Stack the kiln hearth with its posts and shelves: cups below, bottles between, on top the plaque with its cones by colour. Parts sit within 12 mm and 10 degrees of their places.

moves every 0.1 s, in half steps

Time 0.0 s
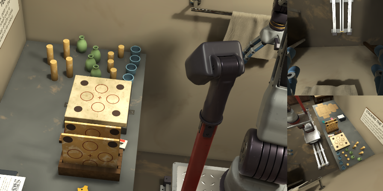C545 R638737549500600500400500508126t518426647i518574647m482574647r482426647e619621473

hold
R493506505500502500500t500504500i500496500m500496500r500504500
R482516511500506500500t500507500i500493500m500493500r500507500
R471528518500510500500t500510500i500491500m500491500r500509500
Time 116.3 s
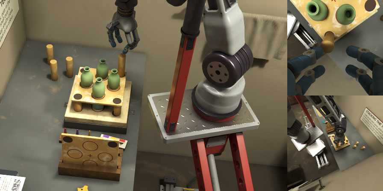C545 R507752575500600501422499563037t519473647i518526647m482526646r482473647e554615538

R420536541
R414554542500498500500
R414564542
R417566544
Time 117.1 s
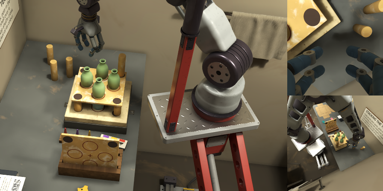C545 R473775592501600500422500563037t519473647i518526647m482526646r482473647e525642555

R422564541
R430560537500500502500
R448550526
R468534516
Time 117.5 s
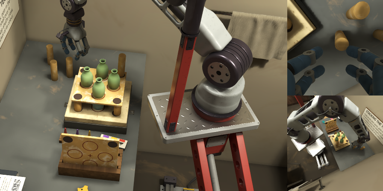C545 R459787599501600499422501562037t519473647i518526647m482526646r482473647e515659561

R485516507
hold
hold
R502516502
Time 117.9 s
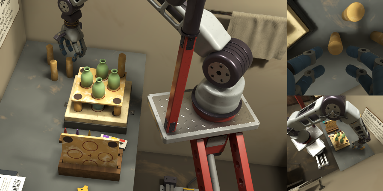C545 R457789600500600500422500562037t519473647i518526647m482526646r482473647e514661562

R500530502t500503499i500497499m500499500r500502500
R500540502t500506499i500494499m500495500r500505500
R500534500t500506500r500505500
R500524500t500505500i500495500m500495500r500505500
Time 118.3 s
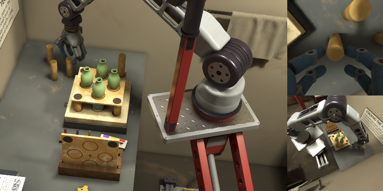C545 R457796600500600500422500562028t519478646i518522646m482523646r482477647e512666563

Rt500504500m500495500r500505500
Rt500504498i500494498m500494498r500507498
Rt500510496i500486495m500487495r500514495
R500498500t500515494i500478491m500480492r500520491
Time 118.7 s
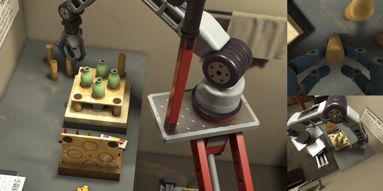C545 R457797600500600500422500562023t519480646i518520646m482515644r482485645e511666563

R500482500i500478491m500484493
R500462500t500516494i500477491m500489496r500510496
R500432498t500515495i500479492m500494498r500506498
R502410498t500513495i500481493m500496499r500504499
